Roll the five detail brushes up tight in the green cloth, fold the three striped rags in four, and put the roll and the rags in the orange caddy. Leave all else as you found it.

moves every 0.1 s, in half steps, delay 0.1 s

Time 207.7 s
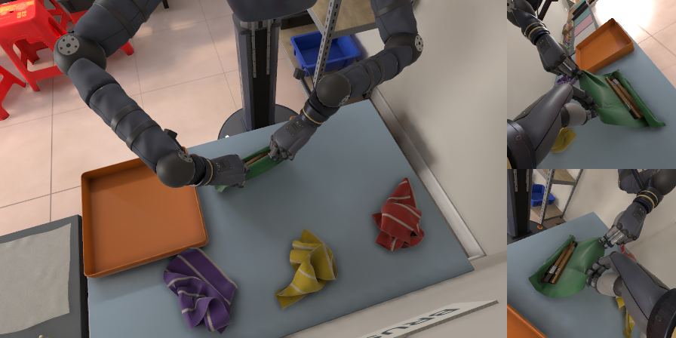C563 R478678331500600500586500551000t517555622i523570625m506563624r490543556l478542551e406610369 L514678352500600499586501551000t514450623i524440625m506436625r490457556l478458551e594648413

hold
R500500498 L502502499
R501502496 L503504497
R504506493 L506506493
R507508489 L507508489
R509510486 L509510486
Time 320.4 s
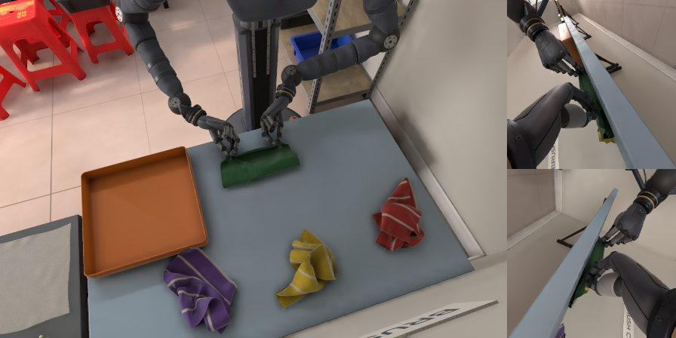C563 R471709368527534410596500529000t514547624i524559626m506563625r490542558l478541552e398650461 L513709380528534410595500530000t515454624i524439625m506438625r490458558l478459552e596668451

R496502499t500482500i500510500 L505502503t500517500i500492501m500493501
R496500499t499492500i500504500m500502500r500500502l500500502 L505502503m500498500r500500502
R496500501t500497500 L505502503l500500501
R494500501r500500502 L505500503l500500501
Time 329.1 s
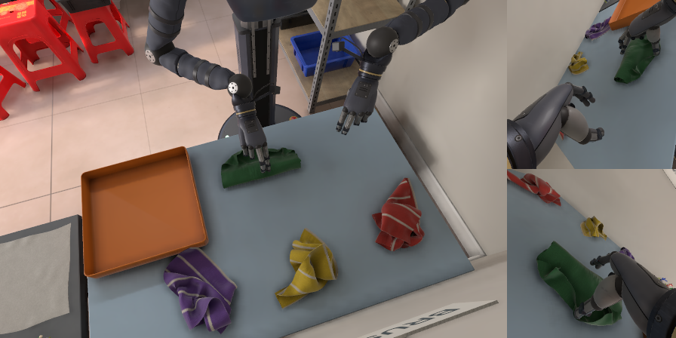C563 R498706364508597476528475407095t515492624i524602626m507602625r490540566l479540559e418668441 L560682380500600500539500592055t515488624i524418626m506418625r490460566l478461560e633633453

hold
hold
hold
hold
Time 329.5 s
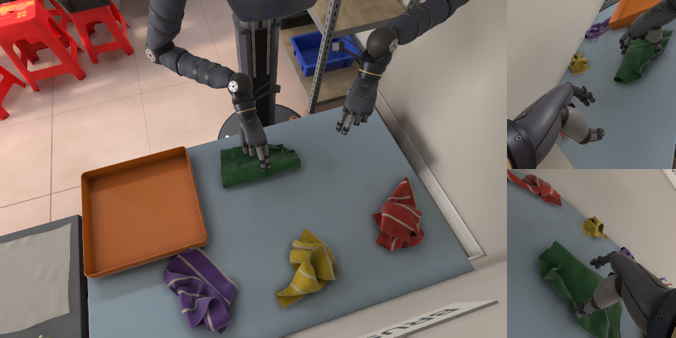C563 R498706365508597476528475407095t515492624i524602626m507602625r490540566l479540559e418668441 L560682380500600500539500592055t515488624i524418626m506418625r490460566l478461560e633633453

hold
hold
hold
hold
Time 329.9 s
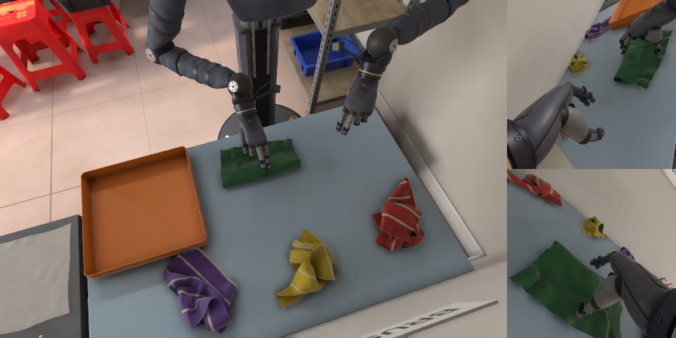C563 R498706365508597476528475407095t515492624i524602626m507602625r490540566l479540559e418668441 L560682380500600500539500592055t515488624i524418626m506418625r490460566l478461560e633633453

hold
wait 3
R500498498t500501500i500501500m500498500
R499498494502500500500t500510500i500492500m500495500
R501496486506500501500t500505500i500490500
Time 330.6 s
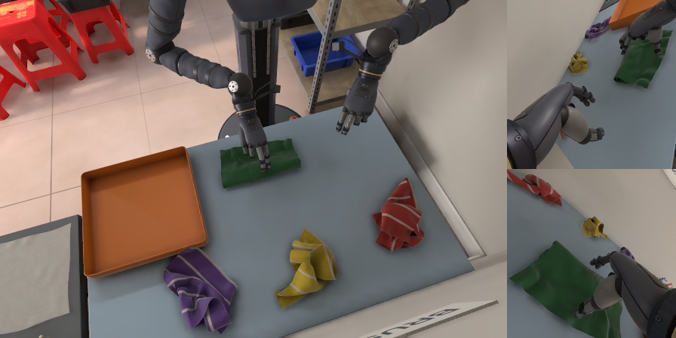C563 R498706365507597476528475407094t515492624i524602626m507601625r490540566l479540559e418668441 L560682380500600500539500592055t515488624i524418626m506418625r490460566l478461560e633633453

R501496480507500504500t500504500m500495500
R502494476509500504500t500503500i500498499m500495500
R502494474510500502500t500501500i500501500m500499500
R502498474512498503500t500506500i499499500m500498500r500500499l500500499
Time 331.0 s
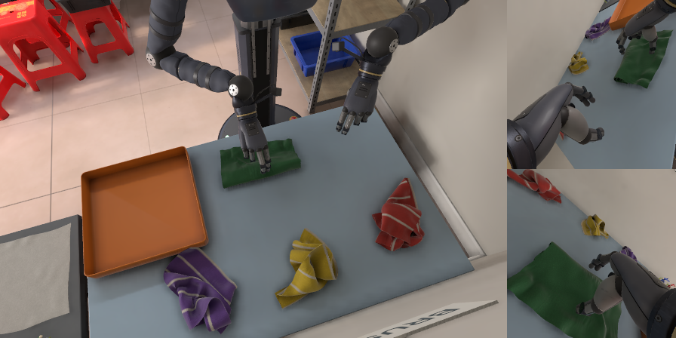C563 R498705361506598481529480406079t515499625i524592626m506595625r490540566l479540559e419669436 L560682380501600500539500592055t515488624i524418626m506418625r490460566l478461560e633633453

R501504478513498505500t500501500i500499500m500498500r500500501l500499500
R498512481515500506500t500503500i500498500m500497500r499500500
R498518483518500504500t500499500i500500499r500500501
R499518487514500503500i500501500
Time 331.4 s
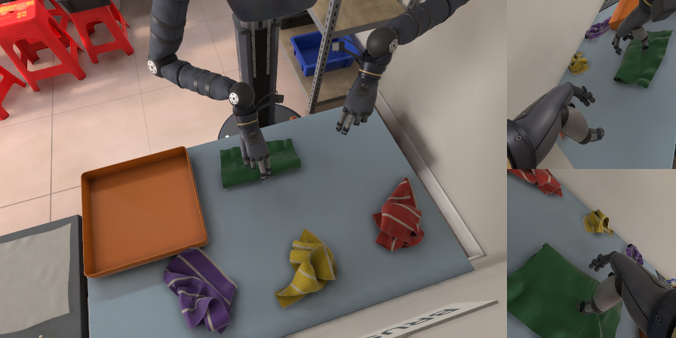C563 R498707356503600491530490405074t515502625i524591626m506593625r490540566l479539559e421670428 L560682380501600500539500592055t515488624i524418626m506418625r490460566l478461560e633633453

R500518492509500504500i500501500
R499516496505500503500
R499510498504500501500
hold
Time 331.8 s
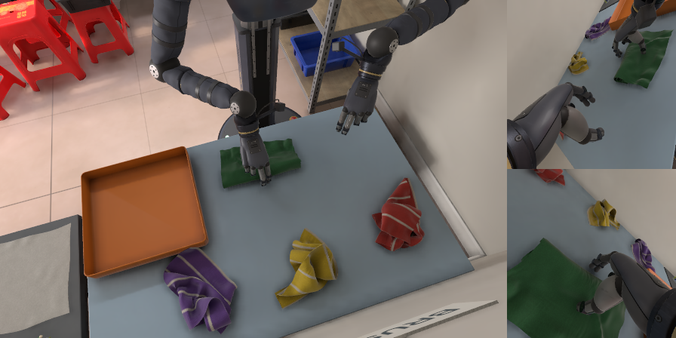C563 R498710355500600499530499405075t515502625i524592625m506592625r490540566l479539559e423671424 L560682380500600500539500592055t515488624i524418626m506418625r490460566l478461560e633633453

hold
R500500500
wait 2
Rt500504500i500495500m500495500
hold
Ri500495500m500495500
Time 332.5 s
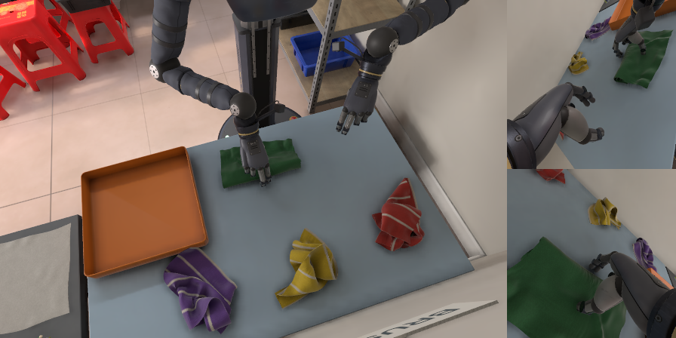C563 R497711355500600500530500405071t515504625i524590625m506589625r490540566l479539559e424671424 L560682380500600500539500592055t515488624i524418626m506418625r490460566l478461560e633633453

Rt500503500i500495500m500495500
Rt500503500i500495500m500495500
Rt500503500i500495500m500495500
Rt500504500i500495500m500495500
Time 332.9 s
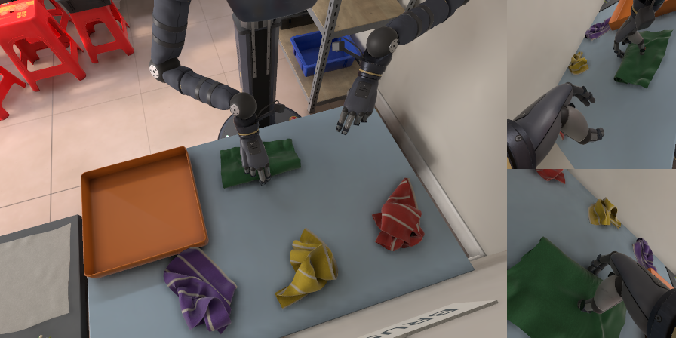C563 R497711355500600500530500405061t515507625i524583625m506583625r490540566l479539559e424671424 L560682380500600500539500592055t515488624i524418626m506418625r490460566l478461560e633633453

Ri500495500m500495500
Rt500504500i500495500m500495500
Rt500504500i500495500m500495500
Rt500504500i500495500m500495500
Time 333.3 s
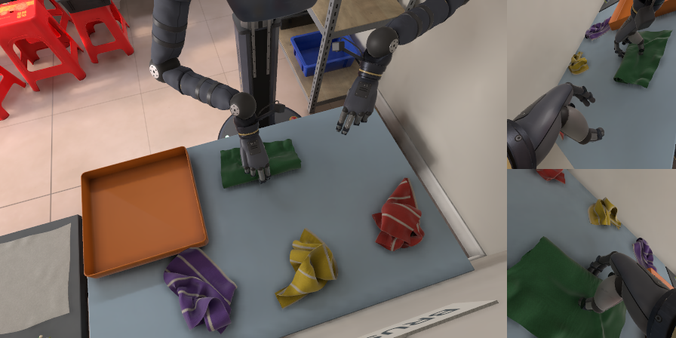C563 R497711355500600500530500405051t515511625i524578625m506577625r490540566l479539559e424671424 L560682380500600500539500592055t515488624i524418626m506418625r490460566l478461560e633633453

Rt500504500i500495500m500495500
Rt500505500i500495500m500495500
Rt500505500i500495500m500495500
Ri500494500m500494500
Rt500501500i500494500
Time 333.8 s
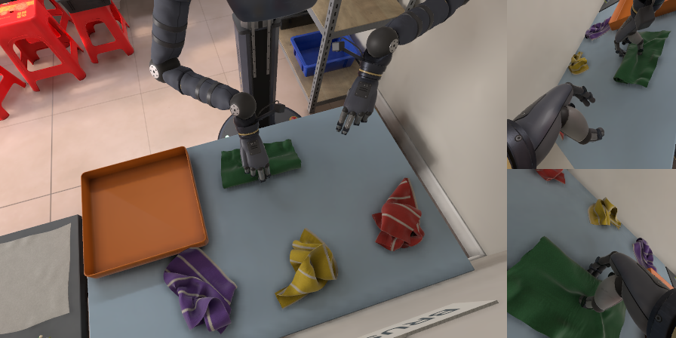C563 R497711355500600500530500405044t515513625i524572626m506572626r490540566l479539559e424671424 L560682380500600500539500592055t515488624i524418626m506418625r490460566l478461560e633633453

Ri500493499m500493499
Ri500492499m500493499
Rt500502499i499492499m500493499
Rm500493499
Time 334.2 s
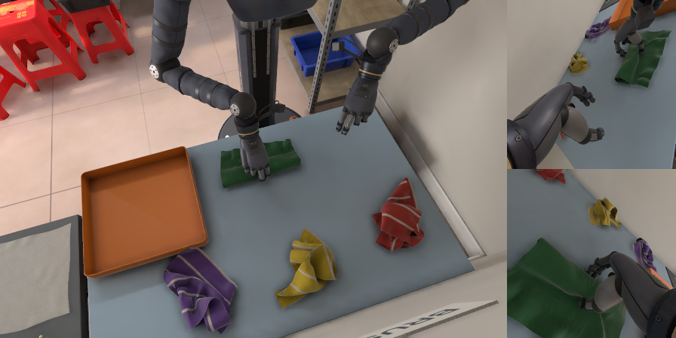C563 R497711355500600500530500405044t515509625i525568626m507568626r490540566l479539559e424671424 L560682380500600500539500592055t515488624i524418626m506418625r490460566l478461560e633633453

Rt500502500i499493500m500493499
Ri500493499m500493499
Ri500492499m500493499
Rt500503500i500491499m499493499
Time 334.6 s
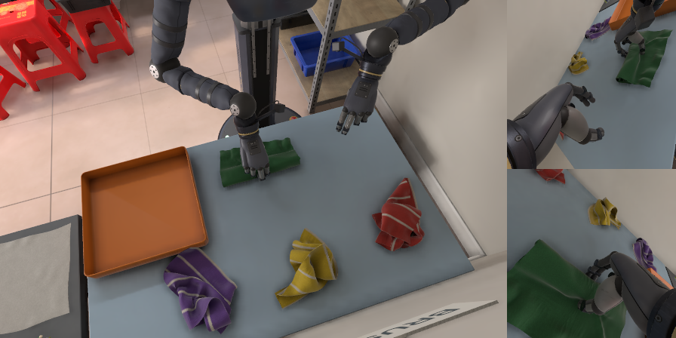C563 R497711355500600500530500405044t515505624i524563626m507564626r490540566l479539559e424671424 L560682380500600500539500592055t515488624i524418626m506418625r490460566l478461560e633633453

Rt500503500m499498499
Rt501508500i499495498m499495498r500500499
Rt501517500i498493497m500493497r500500497l500501498
Rt502524499i497490496m500490496l501500497
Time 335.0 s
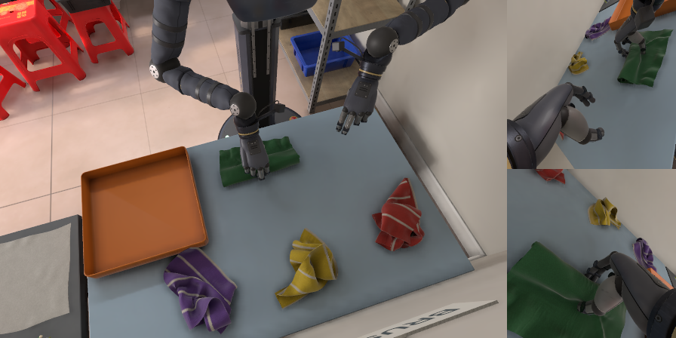C563 R497711355500600500530500405043t514503624i525561626m506561626r490540566l479539559e424671424 L560682380500600500539500592055t515488624i524418626m506418625r490460566l478461560e633633453

Rt502524499r500500497l501501497
Rm499490496r500500497l501501497
Rt501523498i498489496r500500497
Rm499490496r500500497l500500498
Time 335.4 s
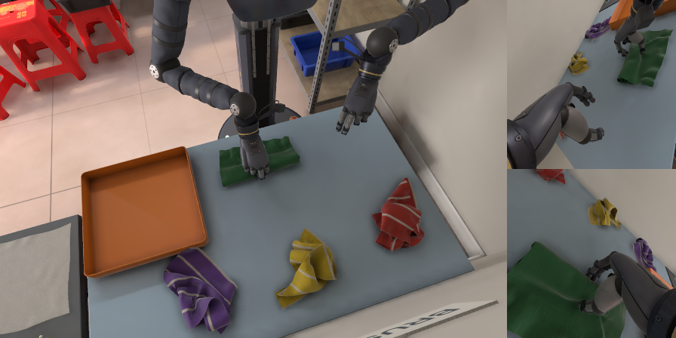C563 R497711355500600500530500405040t515505624i524560626m506560626r490540562l479540555e424671424 L560682380500600500539500592055t515488624i524418626m506418625r490460566l478461560e633633453

Rr500500497l500500498
Rl500500498
Rr500501497l500501498
Rl500501498
hold
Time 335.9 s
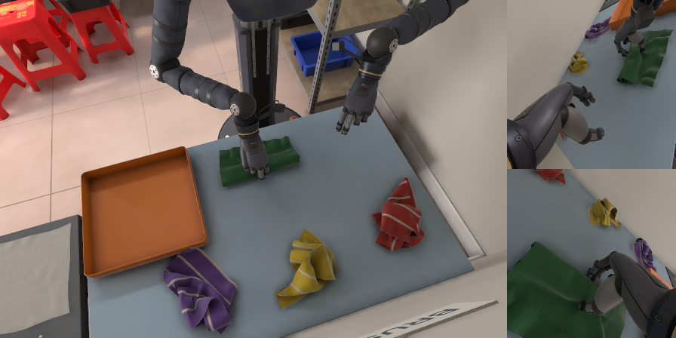C563 R497711355500600500530500405040t515505624i524560626m506560626r490540558l479540553e424671424 L560682380500600500539500592055t515488624i524418626m506418625r490460566l478461560e633633453

Rr499501499l500501499
hold
Rt502523498r499501499
Rm499489495r500502499
hold
Ri498488496
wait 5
